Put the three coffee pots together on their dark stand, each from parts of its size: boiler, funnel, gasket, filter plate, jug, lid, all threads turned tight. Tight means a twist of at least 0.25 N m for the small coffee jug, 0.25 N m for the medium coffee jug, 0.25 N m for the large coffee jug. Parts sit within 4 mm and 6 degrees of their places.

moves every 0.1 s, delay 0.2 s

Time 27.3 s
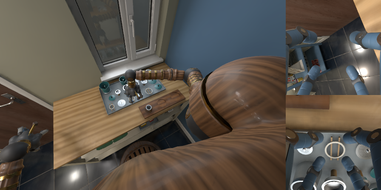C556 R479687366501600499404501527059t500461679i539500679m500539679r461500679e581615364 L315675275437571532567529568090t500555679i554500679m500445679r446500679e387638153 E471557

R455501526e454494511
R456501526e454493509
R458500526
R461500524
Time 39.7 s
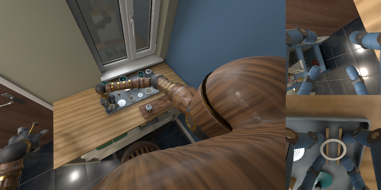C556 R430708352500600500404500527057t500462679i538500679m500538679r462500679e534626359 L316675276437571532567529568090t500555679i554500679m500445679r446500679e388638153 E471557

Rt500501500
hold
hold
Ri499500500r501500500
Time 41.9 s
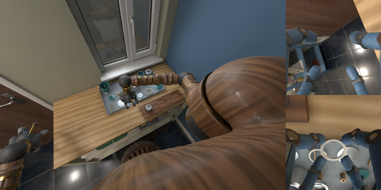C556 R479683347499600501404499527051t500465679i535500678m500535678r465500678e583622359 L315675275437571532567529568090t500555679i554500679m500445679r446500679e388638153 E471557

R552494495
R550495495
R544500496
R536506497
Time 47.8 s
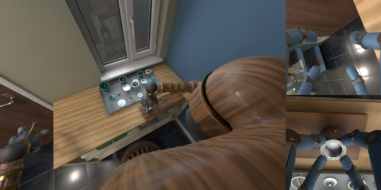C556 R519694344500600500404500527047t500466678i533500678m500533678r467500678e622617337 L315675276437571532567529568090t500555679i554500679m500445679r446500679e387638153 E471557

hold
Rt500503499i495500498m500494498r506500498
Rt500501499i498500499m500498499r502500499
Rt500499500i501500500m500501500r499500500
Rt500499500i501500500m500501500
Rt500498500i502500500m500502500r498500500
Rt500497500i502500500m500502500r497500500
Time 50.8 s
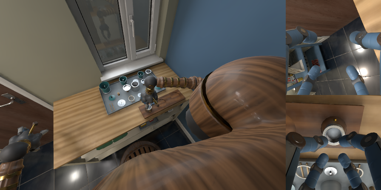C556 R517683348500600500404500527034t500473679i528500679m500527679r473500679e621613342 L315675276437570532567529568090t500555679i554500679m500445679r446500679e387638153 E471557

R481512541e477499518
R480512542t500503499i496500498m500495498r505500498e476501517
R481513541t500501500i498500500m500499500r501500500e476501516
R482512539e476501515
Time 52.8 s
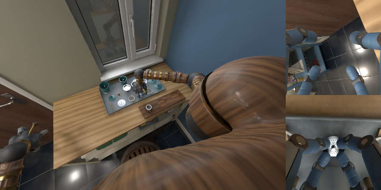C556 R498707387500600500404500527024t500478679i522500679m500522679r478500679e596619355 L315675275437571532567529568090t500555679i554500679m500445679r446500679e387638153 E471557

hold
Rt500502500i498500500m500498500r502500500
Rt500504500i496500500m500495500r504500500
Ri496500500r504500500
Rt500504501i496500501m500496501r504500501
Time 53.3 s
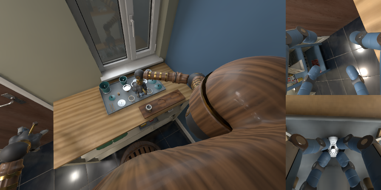C556 R498707387500600500404500527023t500478678i521500678m500521679r479500679e596619355 L315675276437571532567529568090t500555679i554500679m500445679r446500679e387638153 E471557

Rt500504501i496500501m500496501r504500501
Rt500504501i496500501m500496501r504500501
Rt500505500i495500500m500495500r505500500
Rt500505500i497500500m500499500r505500500
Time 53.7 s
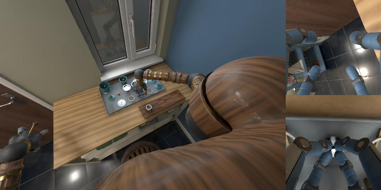C556 R498707387500600500404500527011t500484679i515500679m500515679r484500679e596619355 L315675276437571532567529568090t500555679i554500679m500445679r446500679e387638153 E471557

Rt500502499i497500499m500497499r503500499
Rt500504497i493500496m500492496r507500496
Rt500505496i491500495m500490494r508500495
Ri492500495m500492495
Rr507501496
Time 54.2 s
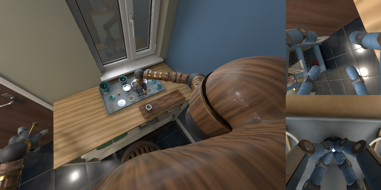C556 R498707387500600500404500527006t500487679i513500679m500512679r488500679e596619355 L315675276437571532567529568090t500555679i554500679m500445679r446500679e387638153 E471557

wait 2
R501491499e501494503
R502479497e504489505
R505465492e510486504
R508457484e514485502
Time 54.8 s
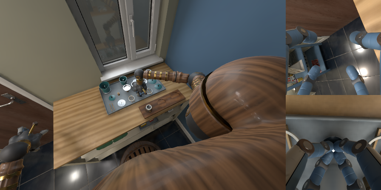C556 R498704387500600500404500527005t500487679i513500679m500512679r488500679e596618355 L315675276437571532567529568090t500555679i554500679m500445679r446500679e387638153 E471557

R513460473e519487497
R518467464e522491492
R521476457e523495488
R522482454e525498485
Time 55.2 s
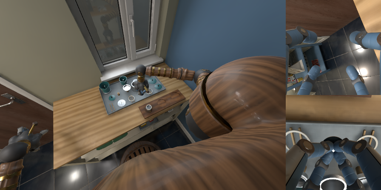C556 R503688378500600501404500527005t500487679i513500679m500512679r488500679e603612355 L315675275437570532567529568090t500555679i554500679m500445679r446500679e387638153 E471557

R523485453e524499483
R523487454e523499483
R521491459
R517497465
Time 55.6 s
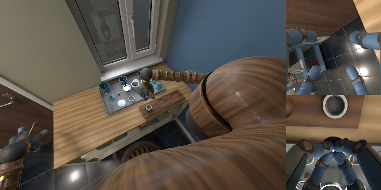C556 R513679356500600501404499527005t500487679i513500679m500512679r488500679e617611346 L315675276437570532567529568090t500555679i554500679m500445679r446500679e387638153 E471557

R512509474
R508519484
R504522492
R502519497
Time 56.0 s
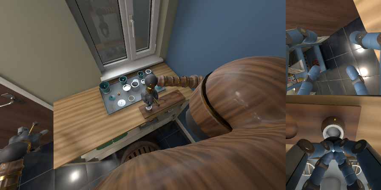C556 R518681345500600501404500527005t500487679i513500679m500512679r488500679e622612342 L315675276437570532567529568090t500555679i554500679m500445679r446500679e387638153 E471557

R501511499
hold
hold
hold
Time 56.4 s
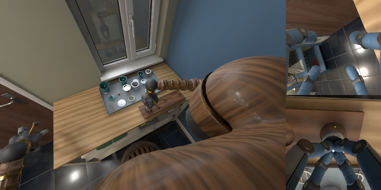C556 R519688344500600500404500527005t500487679i513500679m500512679r488500679e622615339 L315675276437571532567529568090t500555679i554500679m500445679r446500679e387638153 E471557

R501504499
R501509499
R501509500
R501507500r507499496
hold
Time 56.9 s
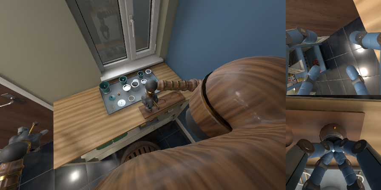C556 R519690344500600500404500527005t500487679i513500679m500512679r488500679e622616338 L315675276437571532567529568090t500555679i554500679m500445679r446500679e387638153 E471557

R501502499
hold
hold
R501501499t500502499i496500498m500496498r504500498
R501499499t500501500i499500500m500500501r501500500
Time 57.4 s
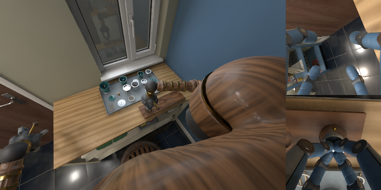C556 R519691344500600500404500527005t500487679i513500679m500512679r488500679e622616338 L315675276437571532567529568090t500555679i554500679m500445679r446500679e387638153 E471557

Rt500499500i501500500m500501500r499500500
R501498500t500498500i502500500m500502500r498500500
R501497500t500498499i502500499m500502499r498500499
R501496499t500497499i503500499m500503499r497500499
Rt500492500i508500500m500509500r492500500
Rt500491501i510500501m500510501r490500501
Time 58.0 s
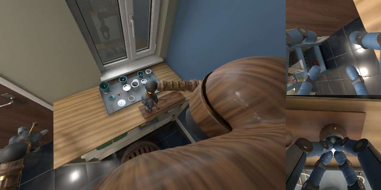C556 R519690344500600500404500527010t500485679i515500678m500514679r485500679e622616338 L315675276437571532567529568090t500555679i554500679m500445679r446500679e387638153 E471557

R500499499i508500501m500508501
hold
Rr498500500
R501500500
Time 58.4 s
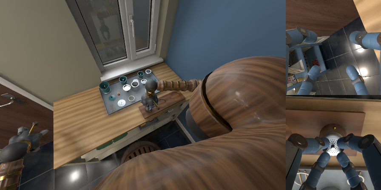C556 R519690344500600500404500527028t500476679i524500679m500524679r476500679e622616338 L315675276437571532567529568090t500555679i554500679m500445679r446500679e387638153 E471557

hold
R501500500
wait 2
R501489499t500498500i502500500m500502500r498500500
R501478500t500492500i507500500m500508500r493500500
R500472504t500487500i513500500m500513500r487500500
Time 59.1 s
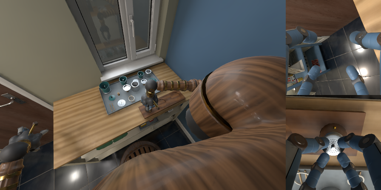C556 R519688344500600500404500527030t500475679i525500679m500525679r475500679e622615339 L315675276437571532567529568090t500555679i554500679m500445679r446500679e387638153 E471557

R499471509500499500500t500484500i517500500m500517500r483500500
R497478517500494500500t500483500i518500500m500518500r482500500
R495488525500488500500i513500500
R494497536500484500500
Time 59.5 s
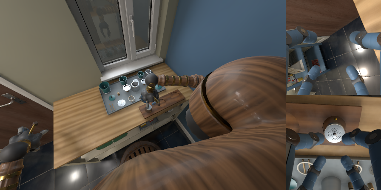C556 R518677347500600500403500525059t500460679i539500679m500538679r461500679e622611342 L315675276437570532567529568090t500555679i554500679m500445679r446500679e387638153 E471557

R493501544500483500500
R492503546500483501500
R492503546501482501500
R492503547501482500500
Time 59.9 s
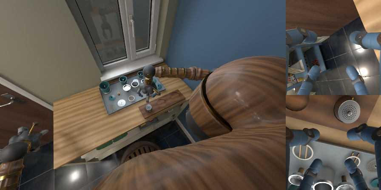C556 R515676364500600500400500501077t500451679i548500679m500548679r452500679e619604349 L315675276437571532567529568090t500555679i554500679m500445679r446500679e387638153 E471557

R493503547501483500500e483486518
R492504547501483501500e483486517
R492504546501482501500e481489516
R492503546501482500500e479490516
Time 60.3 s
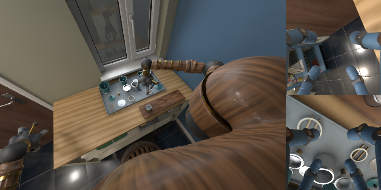C556 R511678388500600499404500471078t500451679i549500679m500549679r452500679e610596359 L315675276437571532567529568090t500555679i554500679m500445679r446500679e387638153 E471557

R492503546501483500500e477491516
R492503546501483501500e476492515
R492503547501482501500
R493503547502482500500
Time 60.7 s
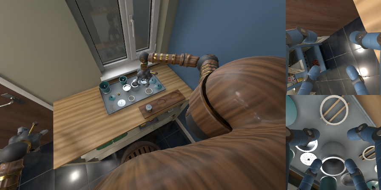C556 R507680409500600499416499446078t500451679i549500679m500549679r452500679e600592366 L315675275437571532567529568090t500555679i554500679m500445679r446500679e387638153 E471557

R493504546502483500500
R493504546501483500500
R493504546501482500500e463496513
R492503544502483500500e463496511
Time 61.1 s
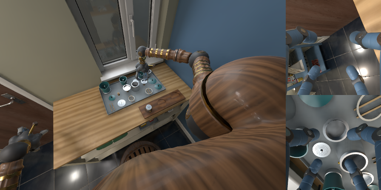C556 R504682428500600499432499427078t500451679i549500679m500549679r452500679e590590370 L315675275437571532567529568090t500555679i554500679m500445679r446500679e387638153 E471557

R493502540502485500500e463498509
R496502530502489500500e469500507
R498501520501493500500
R500501509501496500500
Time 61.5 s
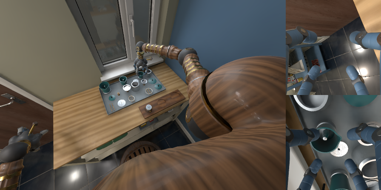C556 R500683446500600499452499412078t500451679i549500679m500549679r452500679e574589375 L315675275437571532567529568090t500555679i554500679m500445679r446500679e388638152 E471557

hold
hold
hold
hold
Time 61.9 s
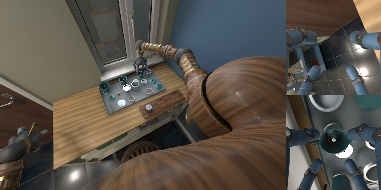C556 R499684450500600499456499410078t500451679i549500679m500549679r452500679e569589376 L315675275437571532567529568090t500555679i554500679m500445679r446500679e388638152 E471557

hold
R500499499
hold
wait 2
R501507498
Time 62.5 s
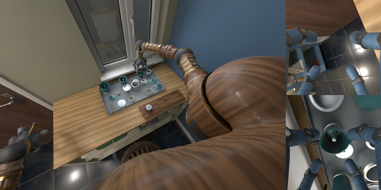C556 R499684450500600499456500410078t500451679i549500679m500549679r452500679e569589376 L315675275437571532567529568090t500555679i554500679m500445679r446500679e388638152 E471557

R501515497
R500519497
R501518498
R501518498
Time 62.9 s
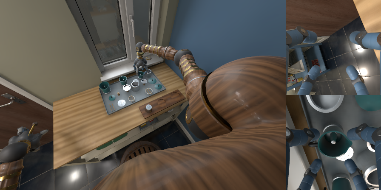C556 R499688450500600499456500410078t500451679i549500679m500549679r452500679e568591375 L315675275437571532567529568090t500555679i554500679m500445679r446500679e388638152 E471557

R501516499
R500510499
hold
hold
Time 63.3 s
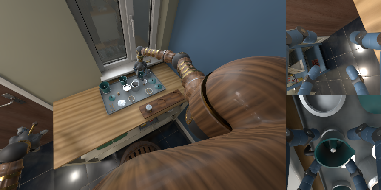C556 R499696449500600499456499410078t500451679i549500679m500549679r452500679e566596374 L315675275437571532567529568090t500555679i554500679m500445679r446500679e388638152 E471557

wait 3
Rt500506500i495500500m500495500r505500500
hold
Rt500506500i495500500m500495500r505500500
Rt500506500i495500500m500495500r505500500
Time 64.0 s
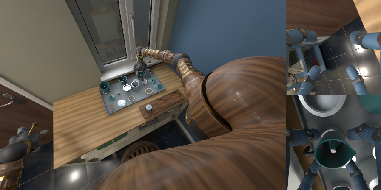C556 R499696450500600500456500410076t500452679i548500679m500548679r452500679e566596374 L315675275437571532567529568090t500555679i554500679m500445679r446500679e388638152 E471557

Rt500506500i495500500m500495500r505500500
R501499499t500503499i495500500m500495500r505500500
Rt500500499i499500500m500499500r505500500
Rt500506498i494500498m500493498r505500498
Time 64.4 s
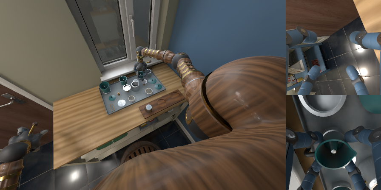C556 R499696450500600500456500410062t500460680i542500679m500542679r459500679e566596374 L315675275437571532567529568090t500555679i554500679m500445679r446500679e388638152 E471557

Rt500514496i484500494m500484494r515500494
Rt500520492i474500489m500474489r524500489
Rt500520491i473500487m500472487r526500488
Ri474499488
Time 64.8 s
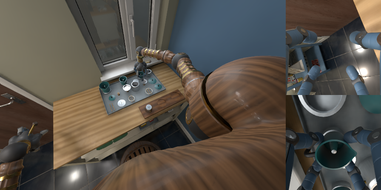C556 R499696450500600499456500410058t500463679i539500679m500540679r461500678e566596374 L315675275437571532567529568090t500555679i554500679m500445679r446500679e388638152 E471557

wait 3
R502489497e502492502
R503477496e509486502
R503464496e511482503
R502457496e509480504
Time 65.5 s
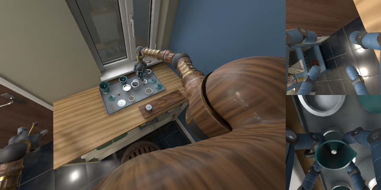C556 R500693449500600500456500410058t500463679i539500678m500540679r461500678e569593375 L315675275437571532567529568090t500555679i554500679m500445679r446500679e388638152 E471557

R502460492500498500500e512481502
R503469485500495500500e516484500
R504479476499490500500
R506487468499485500500
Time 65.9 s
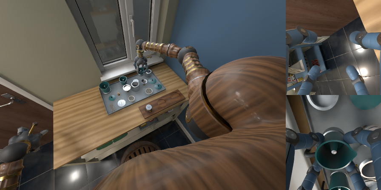C556 R500678447500600500457500410058t500463679i539500678m500540679r461500678e574586376 L315675275437570532567529568090t500555679i554500679m500445679r446500679e388638152 E471557

R508493462499482500500
R509495459499481500500e528497491
R508496457499481500500e525495492
R508496457499481500500e523496492
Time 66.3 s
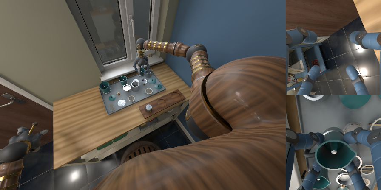C556 R502672434500600501477501403058t500463679i539500678m500540679r462500678e586583373 L315675275437571532567529568090t500555679i554500679m500445679r446500679e388638152 E471557

R508496456499481500500e522498491
R508496457499481500500e521497491
R508496457499481500500e518497492
R508497457498481500500e517497492
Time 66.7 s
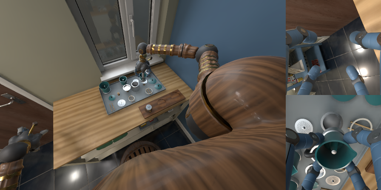C556 R506670415500600501506501400058t500463679i539500678m500540679r462500678e598581369 L315675275437571532567529568090t500555679i554500679m500445679r446500679e387638153 E471557

R508496457499482500500e516496492
R508496457499482500500e514495493
R509497457499481500500e513495493
R508496457499481500500
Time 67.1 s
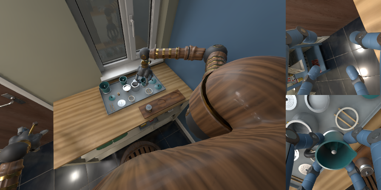C556 R509669397500600501534501406058t500463679i539500678m500540679r462500678e607579365 L315675275437570532567529568090t500555679i554500679m500445679r446500679e387638153 E471557

R508496457499482500500
R508496457499482500500
R508496457499481500500
R508496457499481499500
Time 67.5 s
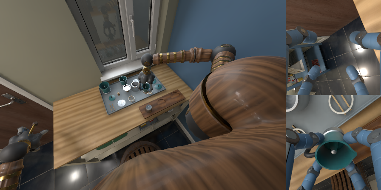C556 R512667378500600501559501420058t500463679i539500678m500540679r462500678e614576361 L315675275437571532567529568090t500555679i554500679m500445679r446500679e387638153 E471557

R508496458499482499500
R508497459499482500500
R507501464499482500500
R506506470499484500500
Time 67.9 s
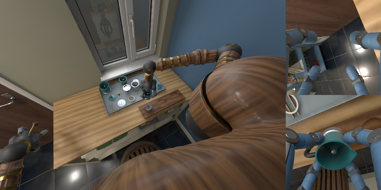C556 R516666357500600501582500443058t500463679i539500678m500540679r462500678e618574359 L315675276437571532567529568090t500555679i554500679m500445679r446500679e387638153 E471557

R504514478499490500500
R503521485
R502522492
R501519497500500500500
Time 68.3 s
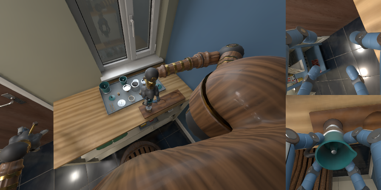C556 R518669346500600500592500460058t500463679i539500678m500540679r462500678e619575358 L315675276437571532567529568090t500555679i554500679m500445679r446500679e387638153 E471557

R501511499
R501503499
hold
hold
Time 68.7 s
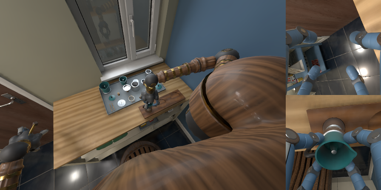C556 R518677344500600500592500460058t500463679i539500678m500540679r462500678e618580358 L315675276437571532567529568090t500555679i554500679m500445679r446500679e387638153 E471557

R500506500
R500513500
R501514499
R501511499
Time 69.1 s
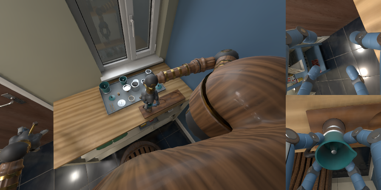C556 R518680344500600500592500460058t500463679i539500678m500540679r462500678e617582358 L315675276437571532567529568090t500555679i554500679m500445679r446500679e387638153 E471557

R501506499
hold
hold
hold
